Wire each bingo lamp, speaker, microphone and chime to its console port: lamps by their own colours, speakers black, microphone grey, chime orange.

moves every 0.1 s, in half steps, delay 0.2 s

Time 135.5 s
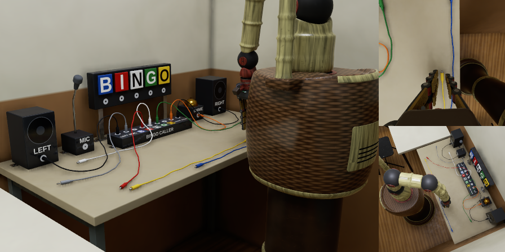C516 R565615659507600507575499434020e570445627

R481538475493500505500
R482546478494500508500
R489546481
R497538492
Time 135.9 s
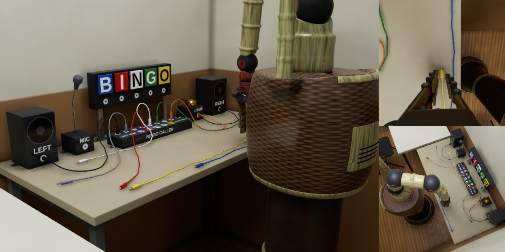C516 R563619656505600504575499434020e568448631

R500526496
R503516495
R503510495498502499490
R503510495498502499490
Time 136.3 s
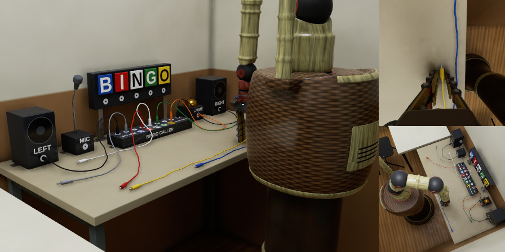C516 R561627654502600503575500434020e566455635

R503510495498500499490
R503510495
hold
R503510495501500498491
